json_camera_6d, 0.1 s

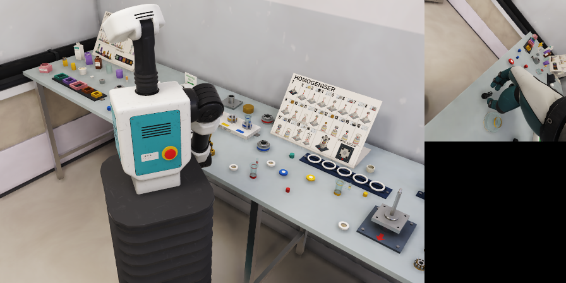R -209 -59 1827, -2 84 55, -91 -24 34, 27, tips 15 25 124, 23 67 125, 6 67 125, -10 40 66, -22 39 59. Base. Camera 1017, 2 -84 -55
{"arm": {"position": [-0.209, -0.059, 1.827], "rotation": [-0.416, 0.491, -0.765, -0.909, -0.245, 0.338], "gripper": 0.027, "thumb": [0.015, 0.025, 0.124], "index": [0.023, 0.067, 0.125], "middle": [0.006, 0.067, 0.125], "ring": [-0.010, 0.040, 0.066], "little": [-0.022, 0.039, 0.059]}, "base": [0.000, 0.000, 0.000]}

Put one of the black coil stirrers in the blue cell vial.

{"arm": {"position": [-0.210, -0.050, 1.833], "rotation": [-0.416, 0.492, -0.765, -0.909, -0.245, 0.337], "gripper": 0.011, "thumb": [0.016, 0.039, 0.120], "index": [0.022, 0.059, 0.123], "middle": [0.006, 0.060, 0.122], "ring": [-0.010, 0.040, 0.064], "little": [-0.021, 0.039, 0.057]}, "base": [0.000, 0.000, 0.000]}
